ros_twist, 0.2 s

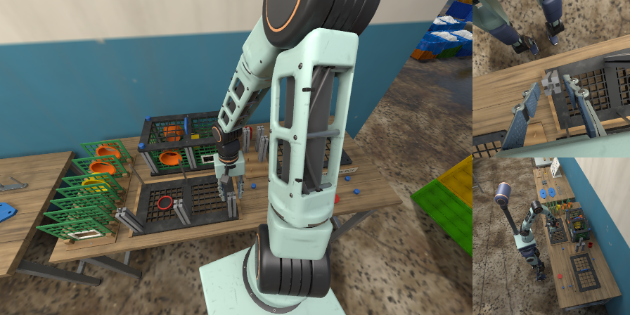R 321 8 193, -18 3 -98, 18 98 0, 50. Base. Head -20 50. Camera -7 109 818, 60 -22 -77, -34 -94 0

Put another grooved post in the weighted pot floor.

twist: {linear: {x: 0.054, y: -0.055, z: 0.164}, angular: {x: -0.03, y: -0.08, z: 0.00}}
gripper: {position: 0.050}
cmd_vel: {linear: {x: 0.000, y: 0.000}, angular: {z: 0.00}}
head: {pan: 0.00, tilt: 0.00}
